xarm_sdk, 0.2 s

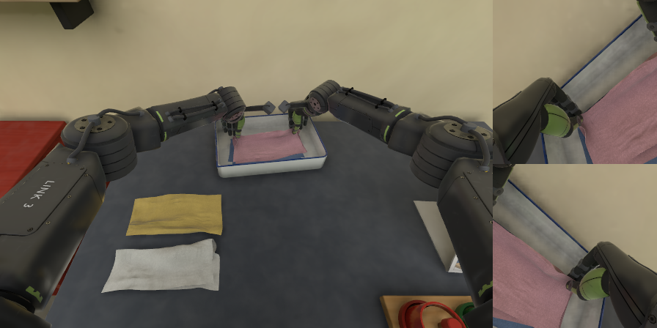R 698 -163 47, 1 0 -100, 97 24 1, 0, tips 14 37 125, 19 51 126, 4 50 125, -13 47 122, -28 49 109. L 675 27 46, 0 0 -100, -100 0 0, 0, tips 15 -40 123, 17 -52 126, 4 -49 125, -13 -47 122, -27 -49 109. Base. Head 0 50. Camera 102 -1 572, 64 0 -77, 0 -100 0
right.set_servo_cartesian([698.4, -162.9, 47.3, 179.4, 0.4, 103.6])
right.set_gripper_position(0)
right.move_thumb(13.9, 37.0, 124.9)
right.move_index(19.1, 50.5, 125.6)
right.move_middle(4.4, 50.1, 124.9)
right.move_ring(-12.8, 46.9, 121.7)
right.move_little(-27.9, 48.9, 109.0)
left.set_servo_cartesian([675.5, 26.5, 45.9, -179.8, 0.2, -89.9])
left.set_gripper_position(0)
left.move_thumb(15.0, -40.1, 123.1)
left.move_index(16.9, -52.5, 126.0)
left.move_middle(4.0, -48.5, 124.6)
left.move_ring(-12.8, -47.3, 121.7)
left.move_little(-27.2, -48.8, 109.5)
base.move(0.0, 0.0, 0.0)
head.move(0.0, 50.0)

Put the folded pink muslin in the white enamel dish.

right.set_servo_cartesian([708.3, -161.6, 39.0, 179.2, 0.5, 103.6])
right.move_thumb(17.3, 60.2, 116.2)
right.move_index(19.4, 37.6, 120.6)
right.move_middle(4.7, 44.6, 122.1)
right.move_ring(-12.8, 47.2, 121.6)
right.move_little(-27.8, 48.9, 109.0)
left.set_servo_cartesian([685.0, 28.0, 37.6, -179.5, 0.1, -89.9])
left.move_thumb(17.4, -56.2, 116.9)
left.move_index(19.2, -36.5, 120.3)
left.move_middle(4.1, -45.5, 122.9)
left.move_ring(-12.8, -47.3, 121.8)
left.move_little(-28.0, -49.6, 109.4)
